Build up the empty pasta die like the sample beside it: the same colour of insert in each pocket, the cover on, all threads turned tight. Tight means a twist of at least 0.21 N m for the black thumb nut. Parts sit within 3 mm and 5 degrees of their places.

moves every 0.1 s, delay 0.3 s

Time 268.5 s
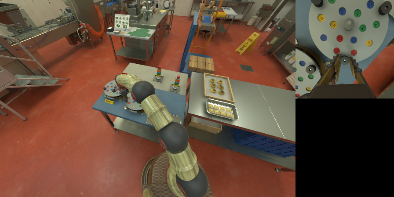C552 R449702406501600500525499403030e499585327

R501498498501548501500
R501498498501509501500
R501498498500468500500
R501498499500448500500
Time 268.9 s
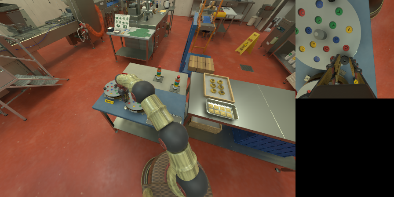C552 R449702406500600500446500416030e499585327

R501498500500445500500
R501498499501445500500
R501498499501445500500
R501498498500444499500
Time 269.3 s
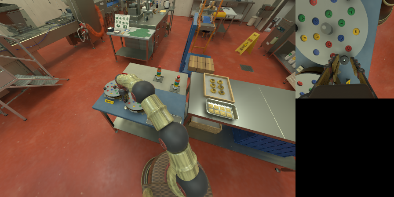C552 R449702406500600500488500401040e500585327

R502497499500444499500
R501498499500445500500
R501498499500445500500
R501498499500445499500
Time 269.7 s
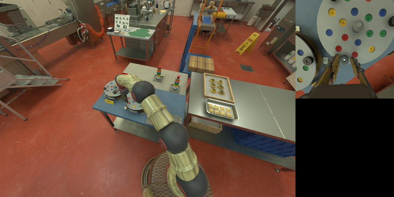C552 R448702406500600500566500424040e499584327

R501498499500445499500
R501498499500445500500
R502498499500445500500
R502497499500445500500
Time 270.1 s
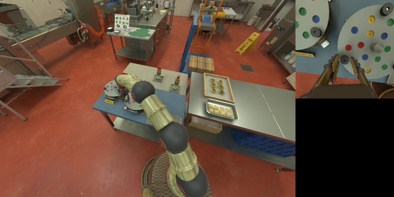C552 R448702407500600500600500497040e499585327

R501498498500445500500
R501498498501445500500
R501498499501444500500
R501498499500444499500
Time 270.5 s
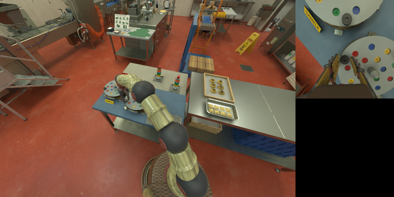C552 R449702407500600500570500572040e500585327

R501498499500445499500
R501498499500445500500
R501498499500445500500
R502498498501445500500
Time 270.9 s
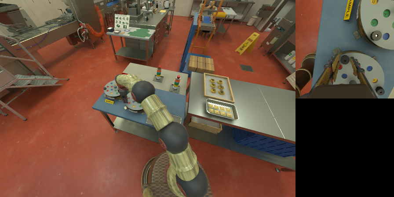C552 R449702407500600500494500600040e500585327

R501498498501445500500
R501497499500445500500
R501498499500445499480
R501498499500445499500
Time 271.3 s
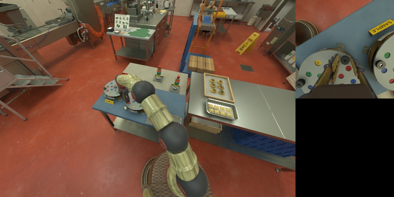C552 R449702406500600500422500563040e500584327

R501498499500448500500
R501497499500467500500
hold
hold
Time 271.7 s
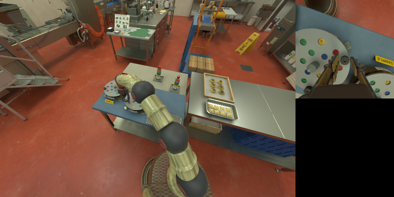C552 R449702406500600500401500486040e499585327

hold
hold
hold
R502498499500523501500
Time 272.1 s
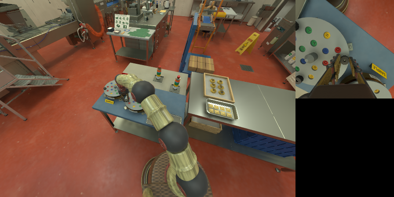C552 R449702407500600500406500467030e499585327

R502498499500546501500
R502498499500555501500
R502498499500555501500
R502498498500555501500
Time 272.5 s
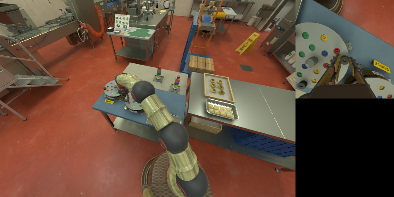C552 R449702407500600500401500490029e500584327

R502498498500556501500
R502498498500556501500
R502498498500556501500
R502498498501556501500
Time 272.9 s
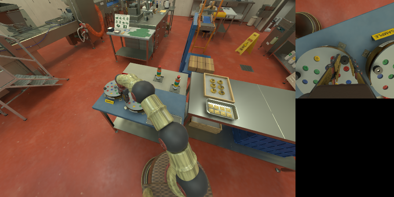C552 R449702406500600500425500566029e500584327

R502498498501556500500
R502499498500555500500
R502499498500555501500
R502499497500556501500
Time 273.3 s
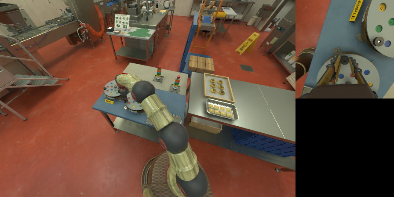C552 R449702406500600500498500600029e500584327

R502499497500556500500
R502499497499555500500
R502499497499555501500
R502499497500556501500
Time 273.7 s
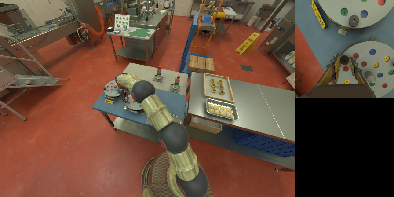C552 R448702407500600501573500569029e500584327

R502499497500556501500
R501499497499556501500
R501499497499556501500
R501499497500555501500
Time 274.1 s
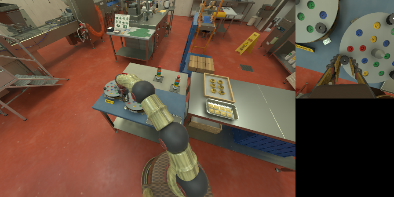C552 R449702407501600501600500493029e500584327

R501499498500555501500
R501499498500556501500
R501499498501556501500
R501499498501555501500
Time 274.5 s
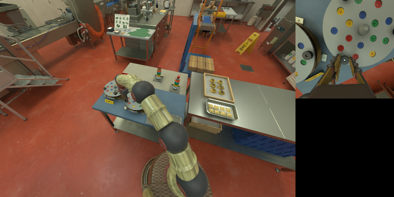C552 R449702406501600500562499422029e499585327

R501498498501555501510
R501498498501555501500
R501498498500548501500
R501498498500511500500
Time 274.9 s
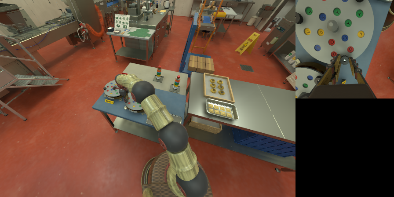C552 R449702407500600500484500401029e499585327

R501498499501470500500
R501498500501451500500
R501498499500448500500
R501498499500447500500
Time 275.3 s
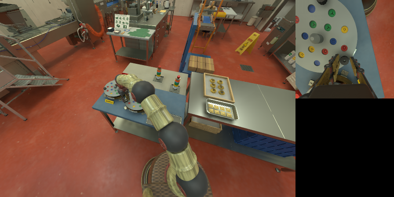C552 R449702406500600500449500414040e499585327

R501498499500447500500
R502498499500448500500
R501498499500448500500
R501498499501448500500
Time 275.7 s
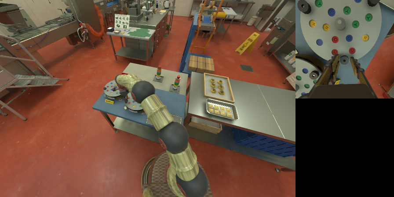C552 R449702406500600500525500403040e500585327

R501498499501448499500
R501497498500448499500
R501497499500447500500
R502498499500447500500
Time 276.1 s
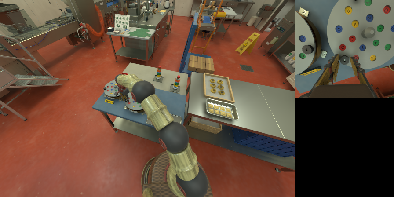C552 R449702407500600500586500448040e500585327

R502498499500448499500
R501498499500448499500
R500498499500448500500
R501498498500448500500
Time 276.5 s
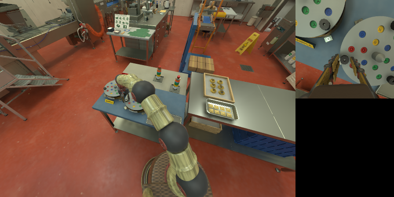C552 R449702406500600500597500525040e500584327

R502498498500448500500
R501498499500448500500
R501498499501448500500
R501498499501447500500
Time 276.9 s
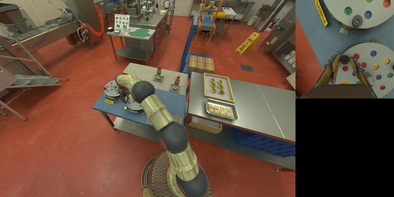C552 R449702406500600500551500586040e500585327

R501498499500447499500
R501498499500448499500
R501498499500448500480
R501497498500448500500
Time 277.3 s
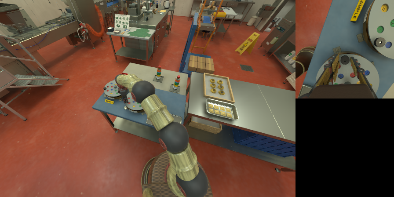C552 R449702406500600500475500597040e500584327

R502497498500451500500
R501498499501469500500
hold
R502498498500499500500
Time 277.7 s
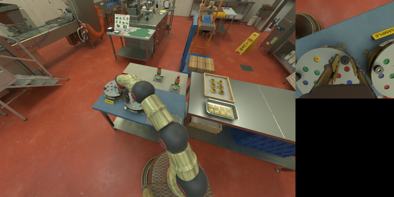C552 R449702406500600500414500552037e499585327

hold
hold
hold
R502498498500522500500
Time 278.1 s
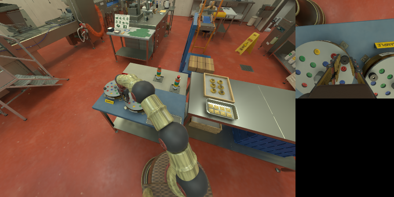C552 R449702407500600500406500535030e500584327

R502498498500543500500
R502498498500551501500
R502498498500552501500
R502498498500552501500
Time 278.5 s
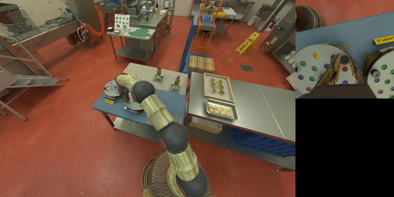C552 R449702406500600500416500554030e500584327

R502498498500552501500
R502498498500552501500
R502498498500553501500
R502498498500553501500
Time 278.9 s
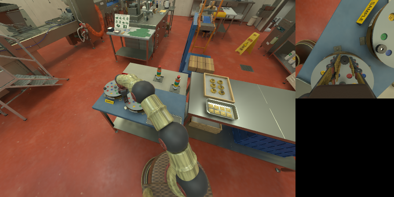C552 R449702406500600500477500597030e500584327

R502498498500552500500
R502498498500552500500
R502498498500552501500
R502498498500552501500
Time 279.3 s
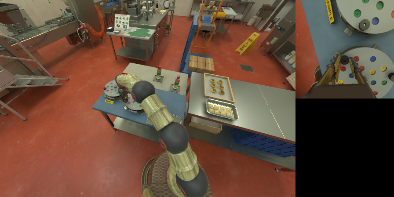C552 R449702406500600500551500586030e500584327

R502498498500552501500
R502498498500553501500
R502498498500553501500
R502498498500552501500
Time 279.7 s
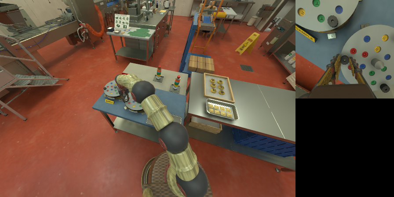C552 R449702407500600501596500526030e500584327

R501498498500552501500
R501498498500552501500
R501498498500553501500
R502498498500553501500
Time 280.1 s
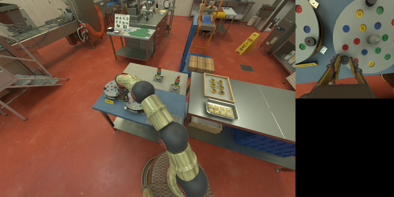C552 R449702407501600500588499452030e500585327

R501498498500549501500
R502498498500531500500
R502499498500512500500
R501498498500503500500
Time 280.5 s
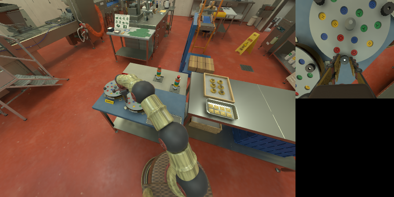C552 R449702407500600500530500405030e500585327

hold
hold
R501498498500515500500
R501498498500529500500
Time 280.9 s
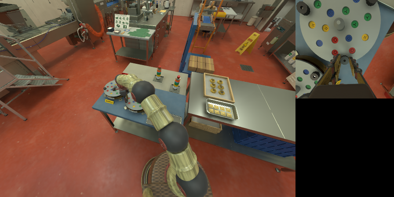C552 R449702406500600500512500401029e500585327

R501498498500534501500
R502499498500535501500
R503499498500536500500
R502498498500534500510
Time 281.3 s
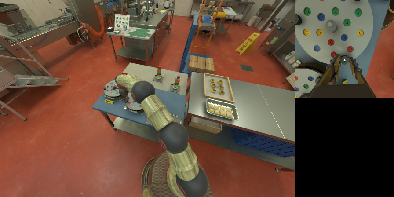C552 R448702406500600500485500401030e499585327

R501498499500523500509
R502498498500511500500
R502498498500504500500
hold
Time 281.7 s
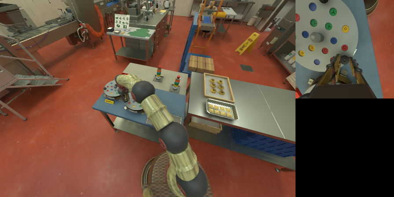C552 R449702406500600500441500419030e500585327

hold
hold
hold
hold
R501485499
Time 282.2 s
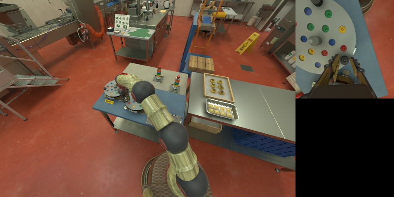C552 R449702406500600500437500423039e500585327

R502471498
R504456494
R508450488500501500540
R513450481500501500540
R518455473500500500540
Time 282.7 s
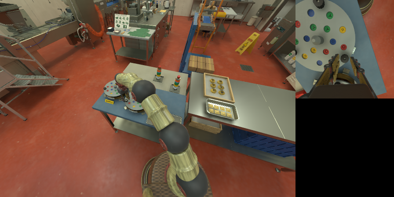C552 R449697406500600500437500423039e501582326

R521460469499500500540
R521464469499500499540
R517472475499500499540
R511481482499500500540
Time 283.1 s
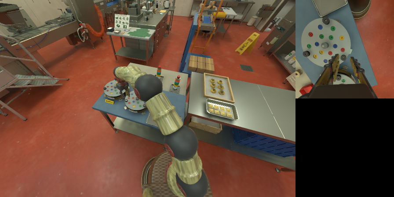C552 R454677399500600501436500423041e507566316

R506491491499500500540
R503496497499500499540
R501499499500500499540
R501498498500500500540
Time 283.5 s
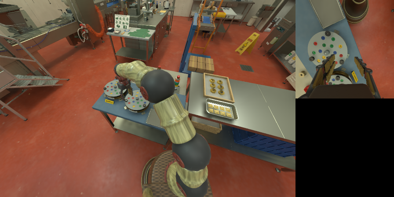C552 R460665389499600501436500423074e513555307

hold
hold
hold
R501499500
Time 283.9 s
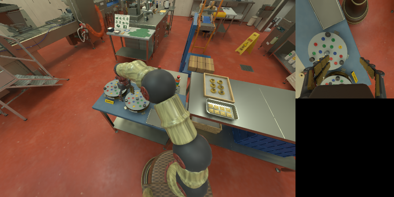C552 R460665388500600500436500423109e513554306

hold
hold
hold
hold
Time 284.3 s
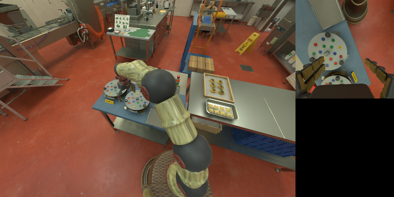C552 R460665388500600500436500423131e513554307

hold
hold
hold
hold
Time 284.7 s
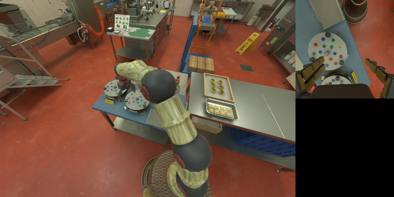C552 R460665388500600500436500423131e513554306

hold
hold
hold
hold
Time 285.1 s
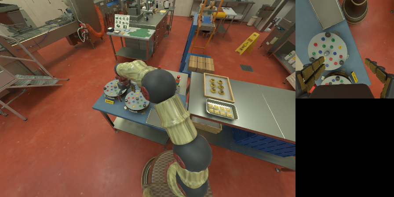C552 R460665388500600500436500423131e513554306

done
